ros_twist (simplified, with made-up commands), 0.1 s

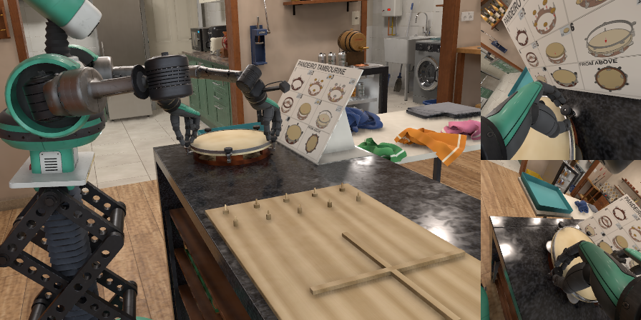R 359 82 67, 4 2 -100, 72 69 4, 16, tips 15 31 124, 24 61 125, 6 63 125, -10 43 56, -22 42 51. L 624 17 71, 3 2 -100, -62 -79 -3, 35, tips 15 -22 124, 24 -72 126, 7 -72 126, -10 -40 66, -21 -39 59. Base. Camera 258 -1365 444, 18 94 -30, 98 -20 -6

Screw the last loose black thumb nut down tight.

right_twist: {linear: {x: 0.000, y: 0.000, z: 0.000}, angular: {x: 0.00, y: 0.00, z: 0.00}}
right_gripper: {position: 0.001}
right_thumb: {thumb_x: 0.000, thumb_y: 0.000, thumb_z: 0.000}
right_index: {index_x: 0.000, index_y: 0.000, index_z: 0.000}
right_middle: {middle_x: 0.000, middle_y: 0.000, middle_z: 0.000}
right_ring: {ring_x: 0.000, ring_y: 0.000, ring_z: 0.000}
right_little: {little_x: 0.000, little_y: 0.000, little_z: 0.000}
left_twist: {linear: {x: 0.007, y: 0.012, z: -0.020}, angular: {x: 0.00, y: 0.00, z: 0.00}}
left_gripper: {position: 0.026}
left_thumb: {thumb_x: -0.001, thumb_y: -0.060, thumb_z: 0.010}
left_index: {index_x: 0.000, index_y: 0.050, index_z: 0.000}
left_middle: {middle_x: 0.000, middle_y: 0.050, middle_z: 0.000}
left_ring: {ring_x: 0.000, ring_y: 0.000, ring_z: 0.000}
left_little: {little_x: 0.000, little_y: 0.000, little_z: 0.000}
cmd_vel: {linear: {x: 0.000, y: 0.000}, angular: {z: 0.00}}
